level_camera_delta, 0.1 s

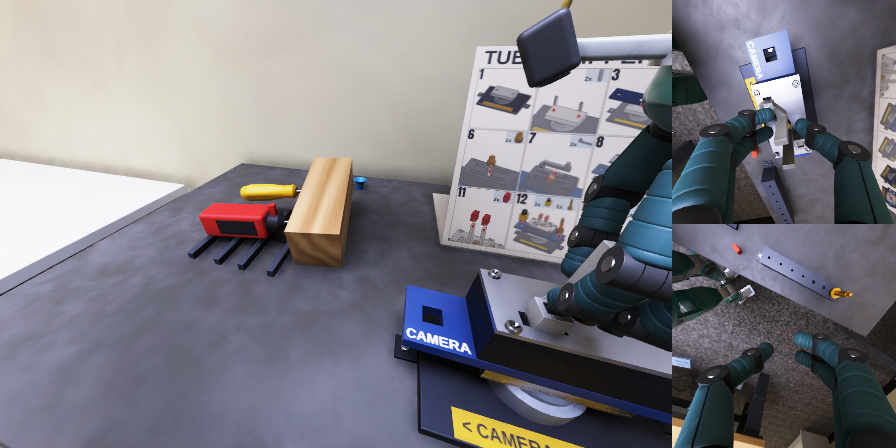R 388 -35 -170, 0 100 -1, 98 0 21, 22, tips 0 -20 145, 12 19 146, -12 20 147. L 159 109 98, 0 100 0, 55 0 83, 23, tips 0 21 146, 12 -19 147, -12 -19 147. Base. Head 46 34. Camera 239, 0 57 82, 100 0 0

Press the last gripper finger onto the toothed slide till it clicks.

R500500500t500501500i500500500m500500500 L499494500501500500541t500518500i500465501m500482500 B500500500
